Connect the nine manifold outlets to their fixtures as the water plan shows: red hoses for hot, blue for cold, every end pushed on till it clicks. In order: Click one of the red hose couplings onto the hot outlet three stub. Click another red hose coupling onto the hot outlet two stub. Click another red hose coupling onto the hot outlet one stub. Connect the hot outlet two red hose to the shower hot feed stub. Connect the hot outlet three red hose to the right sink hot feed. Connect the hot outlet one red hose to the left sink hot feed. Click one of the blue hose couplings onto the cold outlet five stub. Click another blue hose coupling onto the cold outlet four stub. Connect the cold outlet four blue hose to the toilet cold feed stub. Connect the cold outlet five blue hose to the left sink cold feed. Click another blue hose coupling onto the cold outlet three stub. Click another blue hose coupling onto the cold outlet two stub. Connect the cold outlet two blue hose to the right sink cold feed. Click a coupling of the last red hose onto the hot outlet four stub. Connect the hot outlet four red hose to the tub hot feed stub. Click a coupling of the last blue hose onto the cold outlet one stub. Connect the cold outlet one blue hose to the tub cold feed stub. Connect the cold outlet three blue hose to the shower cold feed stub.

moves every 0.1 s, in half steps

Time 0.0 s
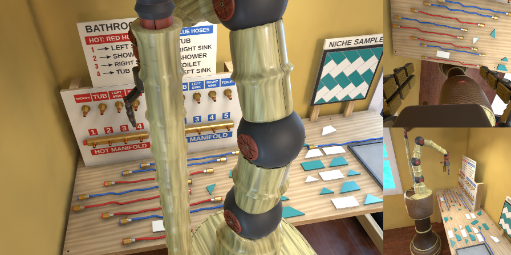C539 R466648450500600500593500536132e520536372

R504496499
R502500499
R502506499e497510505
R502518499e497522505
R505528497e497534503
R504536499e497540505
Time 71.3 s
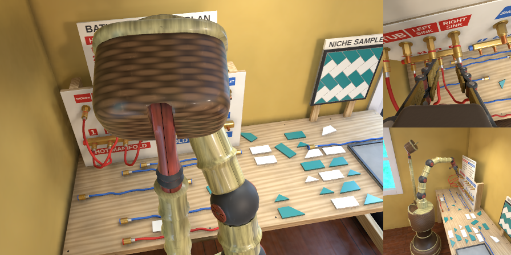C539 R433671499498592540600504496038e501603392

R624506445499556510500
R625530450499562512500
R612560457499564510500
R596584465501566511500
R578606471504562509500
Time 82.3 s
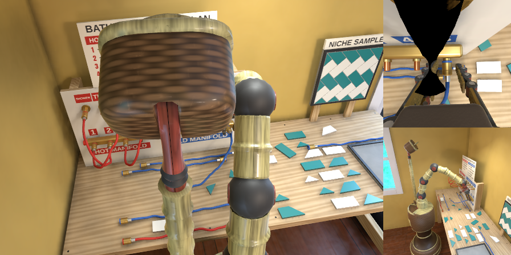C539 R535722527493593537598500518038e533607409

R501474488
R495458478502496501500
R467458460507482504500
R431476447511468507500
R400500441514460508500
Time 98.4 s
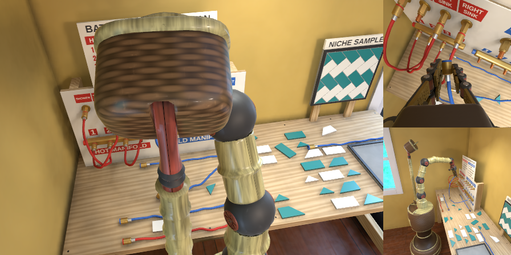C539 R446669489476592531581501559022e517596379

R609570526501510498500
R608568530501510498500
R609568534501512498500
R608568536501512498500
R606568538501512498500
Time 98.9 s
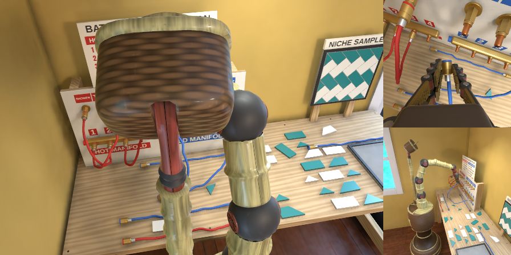C539 R472688498479592533586501551022e521597380

R605568540501514498500
R605570540501516498500
R606572536501518498500
R605574531501522498500
R605574527501526498500
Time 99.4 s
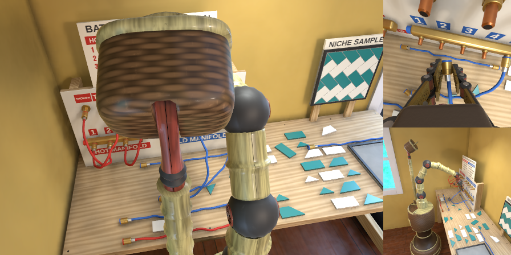C539 R496705506483592535591501541022e524600388

R604572523501528498500
R591562517501526498500
R573548513501524498500
R548528513501518498500
R526514511501514498500
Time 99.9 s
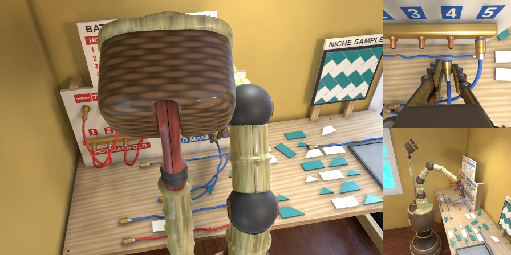C539 R520722512492593537598501519022e528603396

R510504509
hold
hold
hold
hold
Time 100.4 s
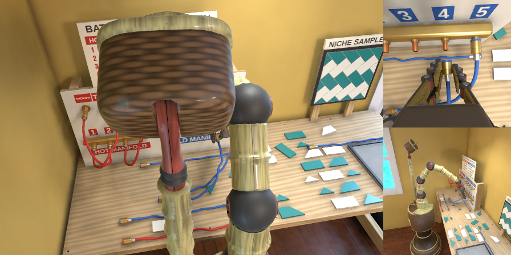C539 R521723513494592538599500516022e528604398

R499496498
R497496497
hold
hold
hold
R500494508500502500500
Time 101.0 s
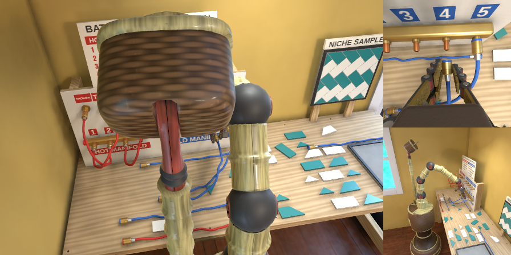C539 R520723513494592538599500516022e528604398

R497492520502504501500
R496492524
R496496522
R498494516
R499496512
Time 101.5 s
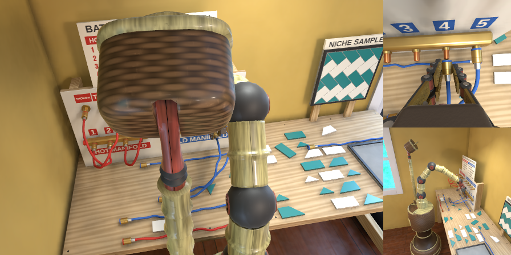C539 R520722518494592538599500514022e527605401

R497496510
R498496508
hold
hold
hold
R500494500
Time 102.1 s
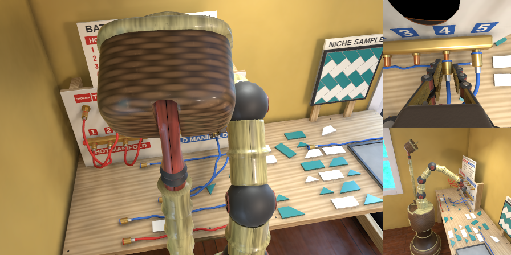C539 R519722520494592538599500514022e527606403

R498494506
R497494510
R498494514
R498496516
R498496514
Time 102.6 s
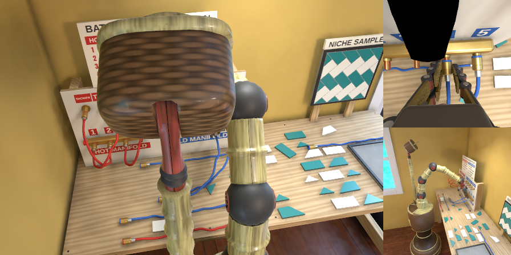C539 R519722522494593537599500514022e527606405

R496496514
R497496518
R496496522
R496496524
R496494522
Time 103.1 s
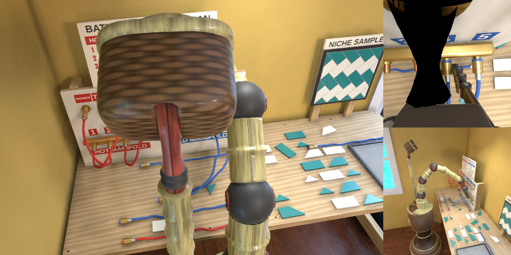C539 R519722524495593536599500514022e526608408

R501496498502500501500
hold
hold
hold
hold
hold
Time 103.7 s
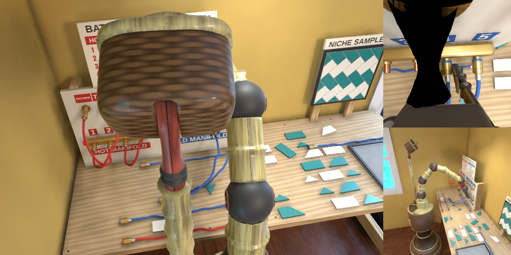C539 R519722524495593536599500514022e527607407

R501496498504500501516
R501494498
hold
hold
hold
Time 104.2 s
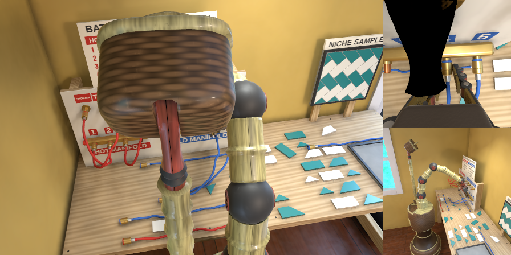C539 R519722524494592538599500514026e527607406

hold
hold
hold
R499496498
R501480490
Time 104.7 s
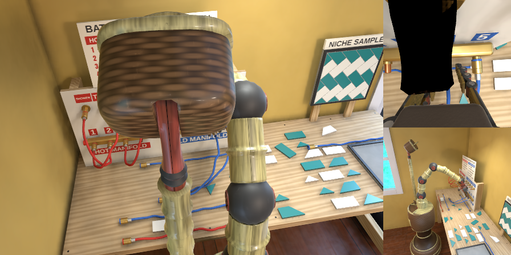C539 R519721524494592538599500514038e527607406

R497462481500498500500
R477460461502482501500
R451476442499462502500
R428504426499448504500
R416528418497440503500
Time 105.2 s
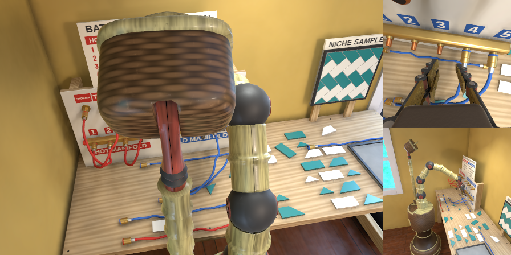C539 R508717512483592535592502540038e526603396

R415546412497436503500
R420550409497434503500
R428554405497434505500
R431556401495432505500
R433556400495432505500
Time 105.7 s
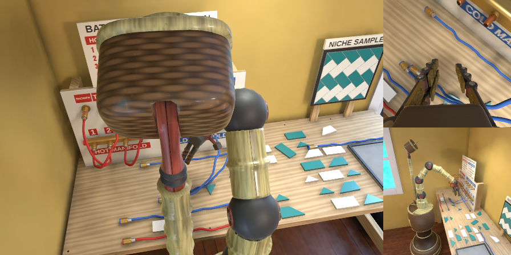C539 R489731489465592518555505583038e524604393

R433556400495432505500
R433554400493434502500
R432550404493436502500
R436544419493444502500
R446538438495456503500
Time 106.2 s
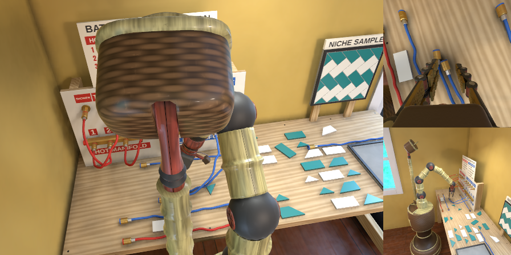C539 R473743468461592496509509599038e519608397

R464530462498470501500
R480520480498482501500
R494508492
R499502496
hold
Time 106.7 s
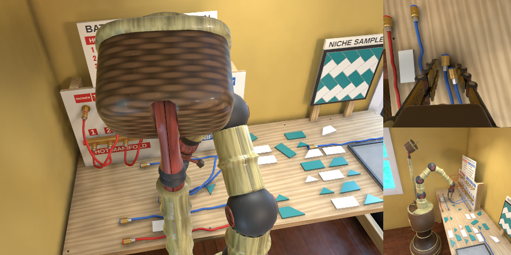C539 R467748463462592488494510599038e516610400

hold
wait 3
R504498501
hold
hold
hold
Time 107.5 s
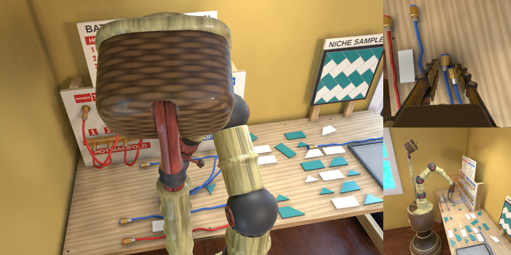C539 R468748463462592488494511599038e516611400

R498508493
R492520490
R487528488499502498500
R486528490
R488528491
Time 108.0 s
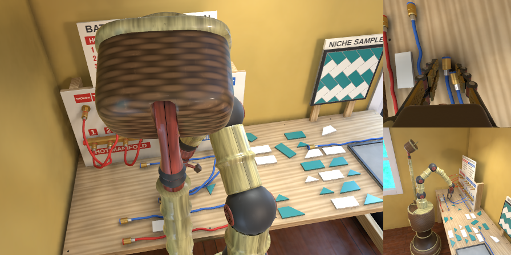C539 R465754461463592488495511599038e514613403

R490526491500500500500
R493520494
R495514495
R499508498
R501504498500500500462
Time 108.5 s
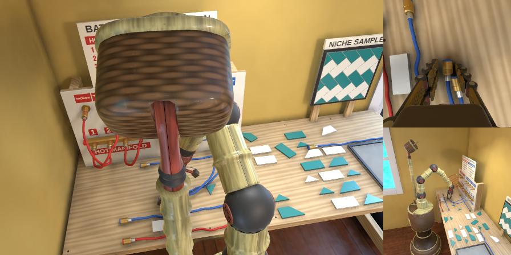C539 R463759460463592487495512599038e512615405

hold
hold
hold
hold
hold
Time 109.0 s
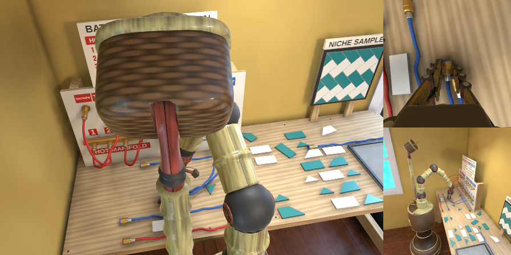C539 R463759460463592487495512599022e511615406

hold
hold
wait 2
R512478503500506500500
R524458510502512501500
R543434524502522501500
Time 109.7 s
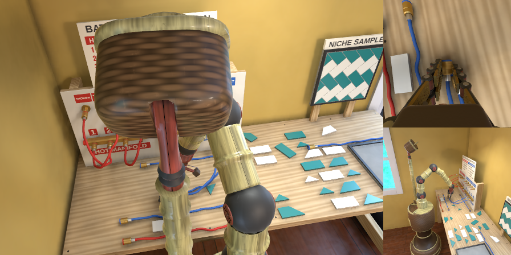C539 R464756461462592489499511599022e513613403

R559424534502532501500
R572414548502542501500
R581414556504548499500
R585414563505550497500
R587416564503550497500
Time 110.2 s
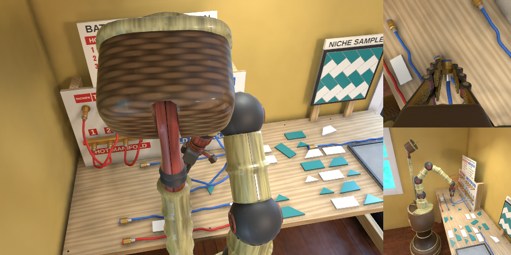C539 R480738471461592504530509595022e523605390

R584416565503548497500
R584414567503548497500
R584414567503546497500
R584412565503544497500
R585412563503544497500
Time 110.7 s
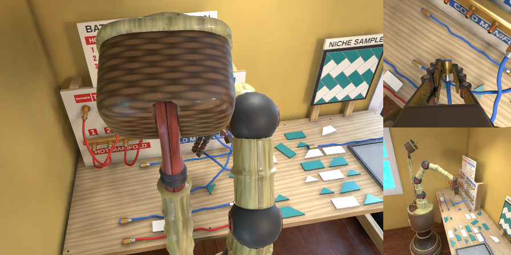C539 R503715489468592522568506573022e528600383

R585412561503544497500
R584412559503542497500
R584410559503542495500
R586410559503544495500
R584412557502546494500
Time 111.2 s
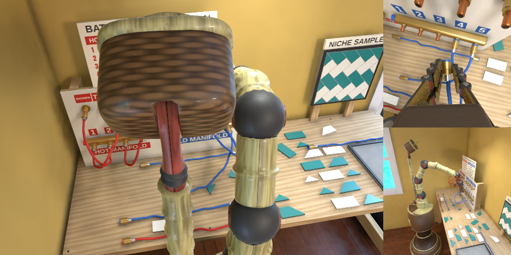C539 R525693504481592533590503543022e531598382

R574424550501542496500
R559440544501536496500
R537462534503526497500
R518478525503516497500
R505490514
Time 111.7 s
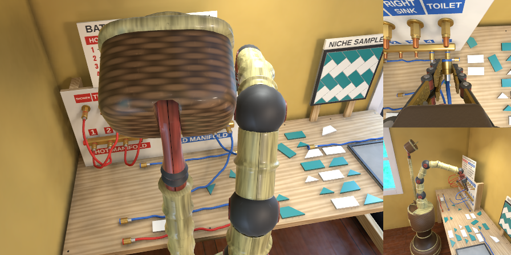C539 R538681514492593537598501517022e532598386

hold
hold
hold
hold
hold
R497496495
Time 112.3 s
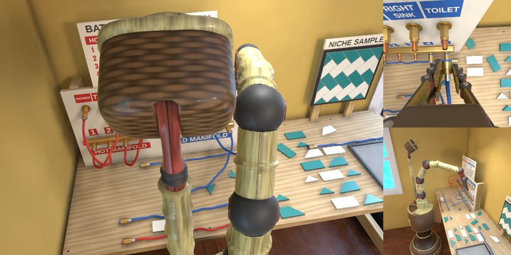C539 R538680516494592538599500516022e532598387

hold
hold
hold
hold
R497496510
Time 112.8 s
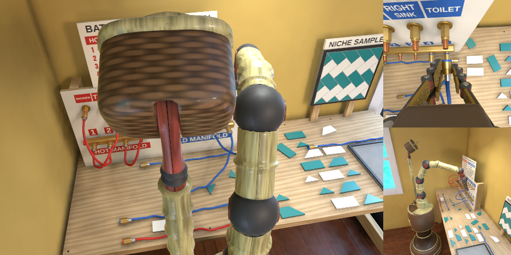C539 R538680515494592538599500516022e532598386

R493494521498502499500
R493494525
R494496523
R498496516
R497496510
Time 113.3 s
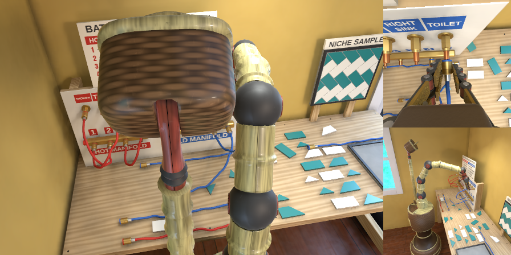C539 R536680521494593537599500515022e532599392

R498496506
R498496506
hold
hold
hold
R499496502
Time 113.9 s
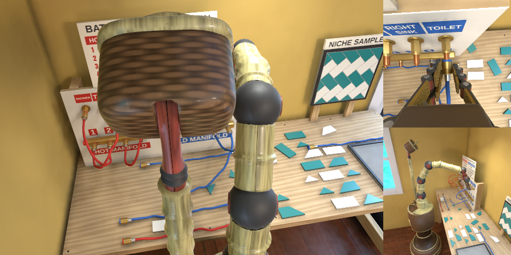C539 R536680523494593537599500515022e532600394

R498496506
R497496510
R496496514
R498498516
R498496514
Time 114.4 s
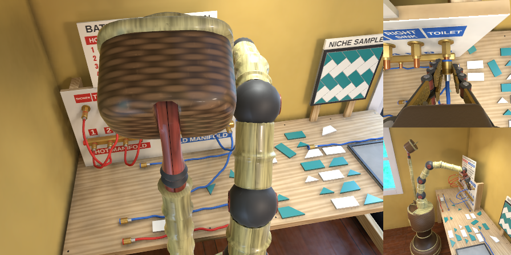C539 R536680525494593536599500515022e532601396

R498496514
R497498518
R496498522
R496498524
R497498520
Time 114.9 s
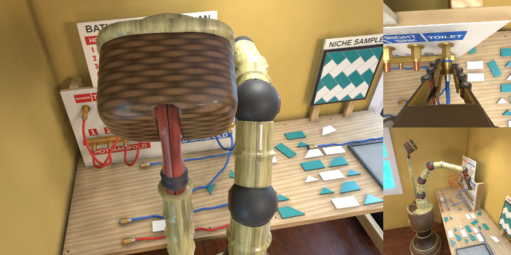C539 R535680527494593535599500515022e532602400

R501498498504500501500
hold
hold
hold
hold
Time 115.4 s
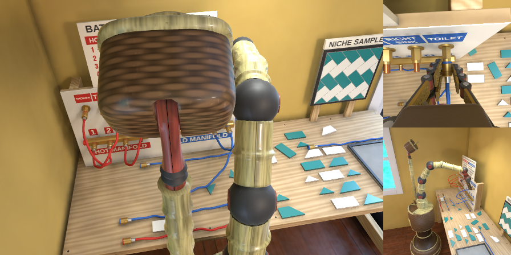C539 R535680527494593537599500515022e532601398

hold
R500496494502500501516
hold
hold
hold
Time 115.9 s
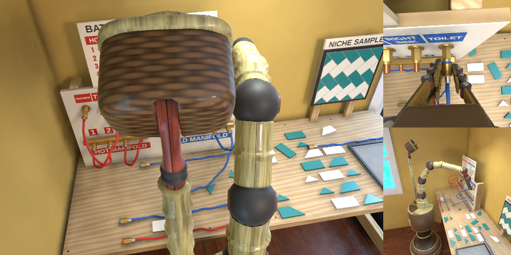C539 R535680527494592538599501515022e532601397

hold
hold
hold
hold
R500486494
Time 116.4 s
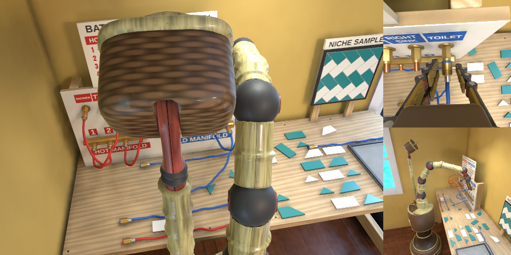C539 R535680527494593537599501515038e532601397

R502466484
R488458468500490500500
R462468447499472502500
R433496431499456502500
R416528425499448502500
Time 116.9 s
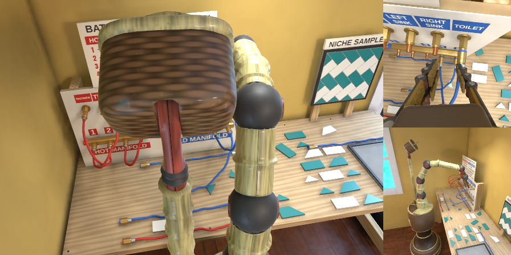C539 R527675516485592535593501536038e531598389

R412560426499444504500
R417580429497442505500
R425588431497440505500
R433594433495438503500
R437598434495438503500
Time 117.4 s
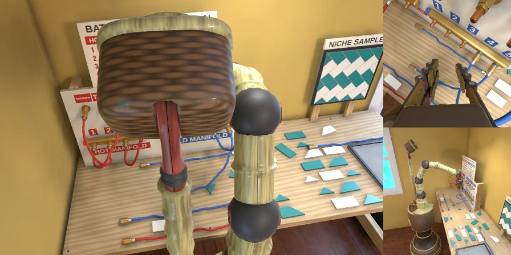C539 R507696499468592521563504577038e529599384

R438600434495436503500
R441602433495438505500
R443600434495440503500
R441600431495442503500
R439596433496444501500
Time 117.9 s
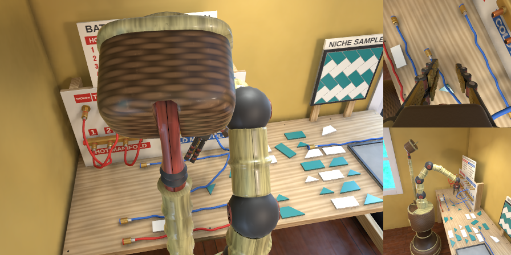C539 R493720484461592500520508598038e526603393

R438596434496448501500
R436594438496454501500
R442590444498462501500
R453576457498472501500
R468558471499482502500
